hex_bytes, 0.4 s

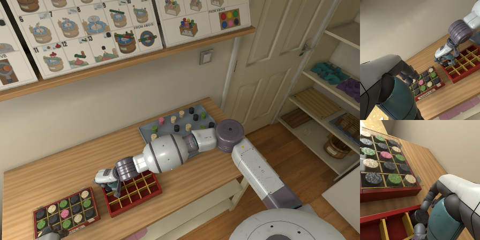R -329 987 427, -4 100 1, -96 -4 29, 17, tips 24 32 132, 26 84 136, 8 55 81. L -308 693 92, 1 100 1, 48 0 -88, 119, tips 21 14 152, 30 -130 154, 6 -130 154. Base. Camera 1024, 1 75 66, 100 -1 0

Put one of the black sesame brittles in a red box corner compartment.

7E87F371A800800800C107FF7A48097F186F7F98007F786A800800800800800800000800800800800800800800800800800800800
